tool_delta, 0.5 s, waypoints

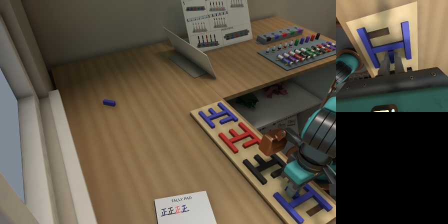R 339 603 366, 0 100 0, -89 0 -45, 13. Base. Camera 644, 0 66 75, 100 1 0

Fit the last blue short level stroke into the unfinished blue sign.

R500500508500500500517 B500500500
